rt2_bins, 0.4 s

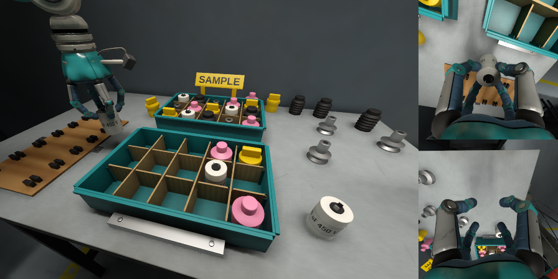R 390 -358 199, 0 0 -100, -72 70 0, 56, tips 0 -34 123, 34 0 124, 0 34 123, -35 0 124. L 426 348 117, 0 0 -100, -45 -89 0, 35, tips 0 25 123, 25 0 123, 0 -24 123, -24 0 124. Base. Head 14 37. Camera 160 22 283, 78 20 -60, 25 -97 0

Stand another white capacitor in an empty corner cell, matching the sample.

0 128 128 128 128 128 128 141 128 128 128 128 128 128 128 128 128 128 128 128 125 102 142 127 128 227 213 128 128 128 128 128 128 128 128 128 128 128 128 128 128 128 128 128
